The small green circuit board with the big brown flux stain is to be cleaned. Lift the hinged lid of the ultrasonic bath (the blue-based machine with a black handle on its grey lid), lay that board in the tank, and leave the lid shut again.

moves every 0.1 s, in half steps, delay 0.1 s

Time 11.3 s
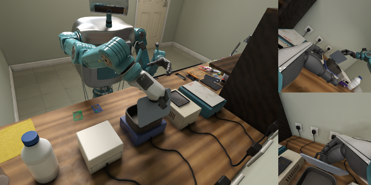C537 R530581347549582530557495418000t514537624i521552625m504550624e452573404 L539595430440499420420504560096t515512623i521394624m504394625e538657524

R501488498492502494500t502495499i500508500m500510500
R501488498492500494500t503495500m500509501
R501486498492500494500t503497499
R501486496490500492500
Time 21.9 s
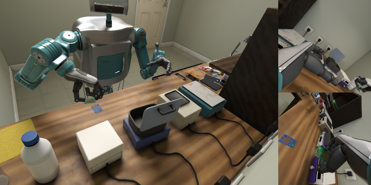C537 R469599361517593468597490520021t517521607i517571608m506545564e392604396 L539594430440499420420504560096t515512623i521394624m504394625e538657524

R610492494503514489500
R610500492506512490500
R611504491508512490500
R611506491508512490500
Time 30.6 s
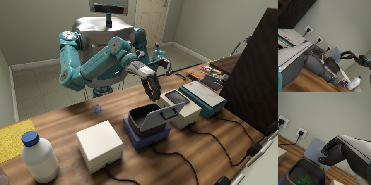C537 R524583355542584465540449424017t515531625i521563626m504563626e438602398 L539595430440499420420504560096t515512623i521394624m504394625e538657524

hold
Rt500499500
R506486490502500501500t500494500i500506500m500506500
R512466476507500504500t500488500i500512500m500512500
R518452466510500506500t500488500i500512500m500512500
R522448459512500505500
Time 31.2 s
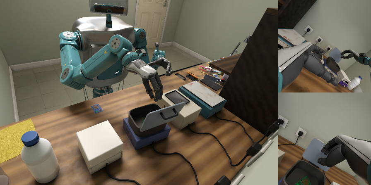C537 R525579353541585467541451423028t515525625i521569626m504569626e441598398 L539595430440499420420504560096t515512623i521394624m504394625e538657524

R526460452512500505500
R529478447512500507500
R526496450510500506500
R522506459507500504500
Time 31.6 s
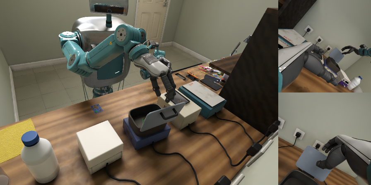C537 R530572343536590476543461419043t515518625i521576626m504577626e450581402 L539595430440499420420504560096t515512623i521394624m504394625e538657524

R512508474
R506502490
hold
hold
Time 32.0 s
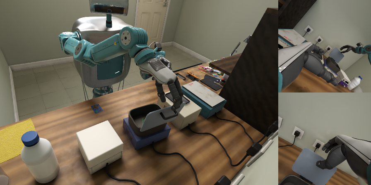C537 R533573338535592479544465418044t515517625i521576626m504577626e455573406 L539595430440499420420504560096t515512623i521394624m504394625e538657524

R499516502
R495532505498500499500
R494542508
R494536510498500499500
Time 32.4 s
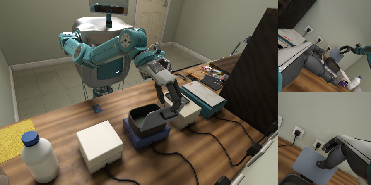C537 R533576338535591478544463418044t515517625i521576626m504577626e453578404 L539595430440499420420504560096t515512623i521394624m504394625e538657524

R495524514498500499500
R491514515498500499500
R490506517495500497500
R489502520
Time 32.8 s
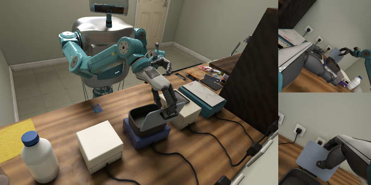C537 R532581341536590476543461419044t515517625i521576626m504577626e450587401 L539595430440499420420504560096t515512623i521394624m504394625e538657524

R486500526495500497500
R485500529495500497500t500504500i500499500m500497500
R483500531493500498500t500510500m500491500e475524490
R483500531493500498500t500512500m500488500
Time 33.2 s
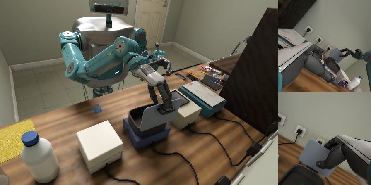C537 R529581346538588472542457420043t515518625i521577626m504576626e446594400 L539595430440499420420504560096t515512623i521394624m504394625e538657524

R485502529493500496500t500502499i500497499m500500499
R488504524493500496500t500502499i500494499m500503499
R491506519495500497500t501506498i500492499m500502499
R492504517498500499500i500493499m500499499
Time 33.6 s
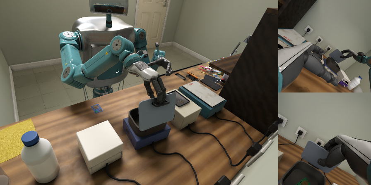C537 R526581352541585467541451423031t515526624i521573625m504572625e441599398 L539595430440499420420504560096t515512623i521394624m504394625e538657524

R493506514498500499500t501509498i500492499m500495499
R494504510t500507498i500493498m500495499
R497504505i500494499m500496500
R499502502500500500500t500504499i500495499m500497500
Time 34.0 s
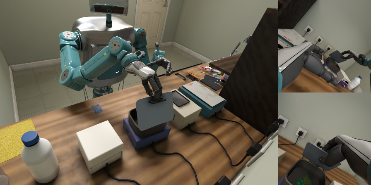C537 R524582355542584465540449424015t516536622i521565624m504567624e439602398 L539595430440499420420504560096t515512623i521394624m504394625e538657524

R500502500
Rt500502500i500496499m500498500
Rt500502500
R500500500t500502500i500496500m500499501
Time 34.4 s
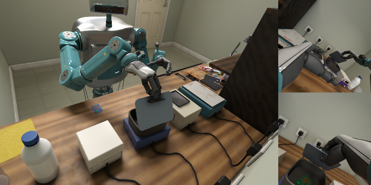C537 R524582355542584465540448424007t516540621i521561624m504563623e439602398 L539595430440499420420504560096t515512623i521394624m504394625e538657524

R500498500t500502500m500499501
R500494500t500502500i500496499m500499500
R501494502t499489504i500504502m500502502
R499494502m500503502
